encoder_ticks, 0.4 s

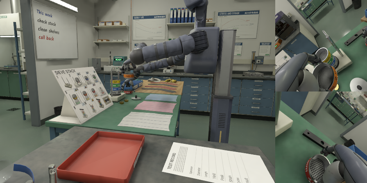R joints 57 52 -74 86 -136 49 -133, 622 -306 854, 0 0 -100, 100 -1 0, 95, tips 15 -8 124, 24 102 125, 7 102 125, -10 40 66, -21 39 60. L joints 75 11 -76 99 40 -98 78, 537 -48 1027, -1 1 -100, -100 0 1, 71, tips 15 -5 124, 24 -91 126, 6 -91 125, -10 -43 56, -22 -41 51. Torso joints 737. Base. Camera 117 1311 1150, 25 -95 -18, -97 -25 1
2692,2635,1205,3028,500,2609,530,95,15,-8,124,24,102,125,7,102,125,-10,40,66,-21,39,60,2900,2170,1186,3175,2502,936,2933,71,15,-5,124,24,-91,126,6,-91,125,-10,-43,56,-22,-41,51,737,0,0,2048

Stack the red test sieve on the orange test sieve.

2692,2635,1205,3029,500,2609,530,95,15,-8,124,24,102,125,7,103,125,-10,40,65,-21,39,60,2916,2131,1199,3006,2499,1027,2839,56,16,-26,123,23,-81,127,6,-80,124,-10,-44,56,-21,-41,51,737,0,0,2048
